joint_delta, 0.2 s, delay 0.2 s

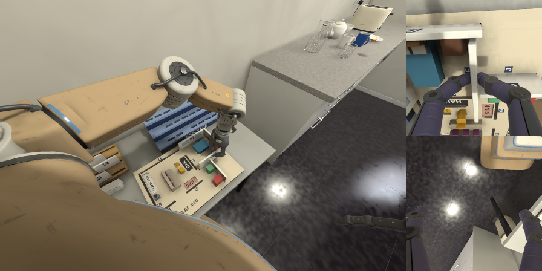R joints 128 49 -118 138 -74 17 85, 281 -303 279, 0 0 -100, 0 100 0, 126, tips 0 -74 146, 0 74 147. L joints 87 -4 -129 55 -63 22 -140, 420 156 77, -13 9 -99, -40 -91 -3, 1, tips 0 10 145, 0 -8 146. Torso joints 559. Base. Head 29 52. Camera 85 34 662, 54 30 -79, 48 -88 0

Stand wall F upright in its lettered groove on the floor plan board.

Rt500500500i500500500 L501506503509500495502499t500474485i500536474 B500500500 E499500
